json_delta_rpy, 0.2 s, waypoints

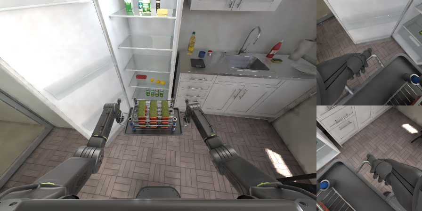R 608 -177 77, 23 63 -74, 17 -78 -61, 0, tips 53 81 67, 19 67 86, 4 60 87, -11 57 83, -26 55 73. L 610 246 76, 22 -63 -74, -18 -77 61, 0, tips 54 -81 67, 19 -67 86, 4 -59 86, -11 -57 83, -27 -56 74. Base. Head 0 49. Camera 141 1 755, 65 0 -76, 0 -100 0

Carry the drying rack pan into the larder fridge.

{"right": {"position": {"x": -2.0, "y": -1.6, "z": 4.9}, "rotation": {"roll": -1.2, "pitch": 0.3, "yaw": -0.1}, "thumb": {"thumb_x": -1.7, "thumb_y": 0.8, "thumb_z": -0.2}, "index": {"index_x": 0.5, "index_y": -4.2, "index_z": -1.9}, "middle": {"middle_x": 0.0, "middle_y": -0.1, "middle_z": -0.1}, "ring": {"ring_x": 0.2, "ring_y": 0.2, "ring_z": 0.4}, "little": {"little_x": 0.8, "little_y": -1.6, "little_z": 0.1}}, "left": {"position": {"x": -2.1, "y": 0.9, "z": 5.0}, "rotation": {"roll": 1.2, "pitch": 0.3, "yaw": 0.0}, "thumb": {"thumb_x": -0.5, "thumb_y": -0.1, "thumb_z": -0.1}, "index": {"index_x": 0.7, "index_y": 3.5, "index_z": -2.0}, "middle": {"middle_x": 0.0, "middle_y": 0.4, "middle_z": 0.4}, "ring": {"ring_x": 0.0, "ring_y": 0.1, "ring_z": -0.1}, "little": {"little_x": 0.4, "little_y": 1.2, "little_z": -0.3}}, "base": {"forward": 72.2, "left": 24.3, "turn_left": -1.1}}
